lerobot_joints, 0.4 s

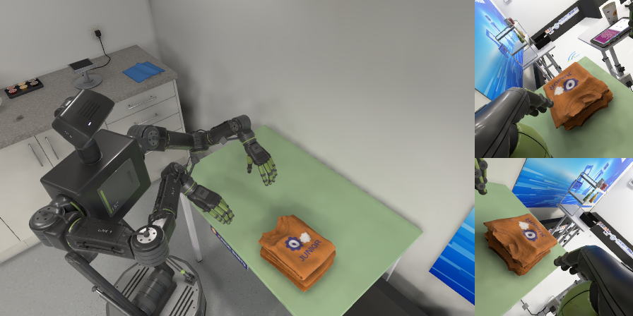R joints 92 -7 -94 109 45 -105 114, 389 134 1022, 21 6 -98, 98 -3 21, 96, tips 15 -12 123, 21 104 125, 4 106 125, -13 107 122, -27 102 104. L joints 15 49 16 111 73 -85 -13, 456 359 1023, 15 -16 -98, -87 45 -20, 96, tips 15 12 123, 21 -105 124, 4 -106 125, -12 -107 122, -28 -104 102. Torso joints 445. Base. Camera 810 -493 1986, -34 65 -68, 90 42 -4
{"right_j1.pos": 91.7, "right_j2.pos": -6.6, "right_j3.pos": -93.5, "right_j4.pos": 109.3, "right_j5.pos": 44.5, "right_j6.pos": -104.9, "right_j7.pos": 114.0, "right_grip.pos": 100, "right_thumb_x.pos": 14.6, "right_thumb_y.pos": -11.9, "right_thumb_z.pos": 123.1, "right_index_x.pos": 20.9, "right_index_y.pos": 104.4, "right_index_z.pos": 124.7, "right_middle_x.pos": 4.0, "right_middle_y.pos": 106.0, "right_middle_z.pos": 125.4, "right_ring_x.pos": -12.7, "right_ring_y.pos": 106.7, "right_ring_z.pos": 121.6, "right_little_x.pos": -27.2, "right_little_y.pos": 101.9, "right_little_z.pos": 103.5, "left_j1.pos": 15.1, "left_j2.pos": 48.8, "left_j3.pos": 16.1, "left_j4.pos": 111.1, "left_j5.pos": 73.4, "left_j6.pos": -84.6, "left_j7.pos": -12.9, "left_grip.pos": 100, "left_thumb_x.pos": 14.9, "left_thumb_y.pos": 12.1, "left_thumb_z.pos": 123.0, "left_index_x.pos": 21.1, "left_index_y.pos": -105.4, "left_index_z.pos": 124.3, "left_middle_x.pos": 3.7, "left_middle_y.pos": -105.9, "left_middle_z.pos": 125.3, "left_ring_x.pos": -12.4, "left_ring_y.pos": -107.0, "left_ring_z.pos": 122.0, "left_little_x.pos": -28.3, "left_little_y.pos": -104.5, "left_little_z.pos": 101.9, "t1.pos": 445.4, "forward.pos": 0.0, "left.pos": 0.0, "turn_left.pos": 0.0}

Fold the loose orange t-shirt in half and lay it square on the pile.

{"done": true}
